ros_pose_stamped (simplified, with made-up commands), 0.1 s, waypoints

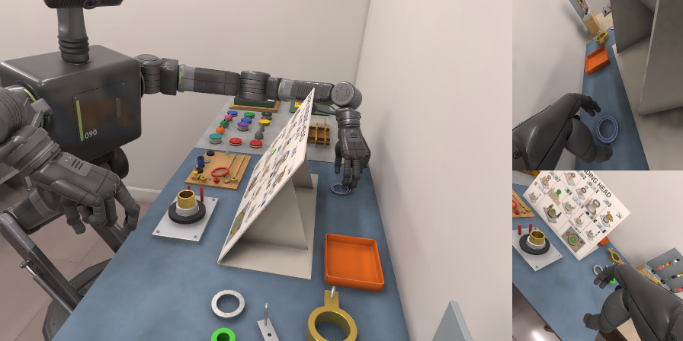R 431 -280 162, 1 0 -100, 82 57 1, 57, tips 15 11 124, 24 82 126, 6 83 125, -10 41 66, -21 39 60. L 674 293 42, -1 -1 -100, -61 80 0, 66, tips 15 -6 124, 24 -87 125, 6 -87 125, -10 -40 66, -22 -39 60. Base. Camera 857 -558 533, -41 77 -50, 87 49 3
right_pose: {position: {x: 0.4311, y: -0.2795, z: 0.1624}, orientation: {x: 0.461, y: 0.887, z: 0.001, w: 0.003}}
right_gripper: {position: 0.0571}
right_thumb: {thumb_x: 0.0152, thumb_y: 0.0106, thumb_z: 0.1244}
right_index: {index_x: 0.0238, index_y: 0.0825, index_z: 0.1256}
right_middle: {middle_x: 0.0063, middle_y: 0.0829, middle_z: 0.1254}
right_ring: {ring_x: -0.0099, ring_y: 0.0406, ring_z: 0.0663}
right_little: {little_x: -0.0210, little_y: 0.0387, little_z: 0.0597}
left_pose: {position: {x: 0.6737, y: 0.2931, z: 0.0418}, orientation: {x: 0.320, y: -0.947, z: 0.002, w: 0.007}}
left_gripper: {position: 0.0662}
left_thumb: {thumb_x: 0.0149, thumb_y: -0.0061, thumb_z: 0.1242}
left_index: {index_x: 0.0240, index_y: -0.0873, index_z: 0.1255}
left_middle: {middle_x: 0.0059, middle_y: -0.0874, middle_z: 0.1252}
left_ring: {ring_x: -0.0099, ring_y: -0.0401, ring_z: 0.0658}
left_little: {little_x: -0.0217, little_y: -0.0387, little_z: 0.0597}
base: {forward: 0.0000, left: 0.0000, turn_left: 0.000}

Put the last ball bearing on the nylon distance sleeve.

right_pose: {position: {x: 0.4311, y: -0.2791, z: 0.1622}, orientation: {x: 0.457, y: 0.889, z: 0.000, w: -0.002}}
right_gripper: {position: 0.0576}
right_thumb: {thumb_x: 0.0151, thumb_y: 0.0107, thumb_z: 0.1244}
right_index: {index_x: 0.0237, index_y: 0.0827, index_z: 0.1256}
right_middle: {middle_x: 0.0063, middle_y: 0.0830, middle_z: 0.1255}
right_ring: {ring_x: -0.0100, ring_y: 0.0408, ring_z: 0.0655}
right_little: {little_x: -0.0207, little_y: 0.0387, little_z: 0.0597}
left_pose: {position: {x: 0.6758, y: 0.2870, z: 0.0407}, orientation: {x: 0.334, y: -0.943, z: 0.004, w: 0.001}}
left_gripper: {position: 0.0654}
left_thumb: {thumb_x: 0.0150, thumb_y: -0.0063, thumb_z: 0.1241}
left_index: {index_x: 0.0239, index_y: -0.0874, index_z: 0.1255}
left_middle: {middle_x: 0.0059, middle_y: -0.0876, middle_z: 0.1252}
left_ring: {ring_x: -0.0099, ring_y: -0.0400, ring_z: 0.0657}
left_little: {little_x: -0.0214, little_y: -0.0387, little_z: 0.0597}
base: {forward: 0.0002, left: 0.0004, turn_left: 0.000}
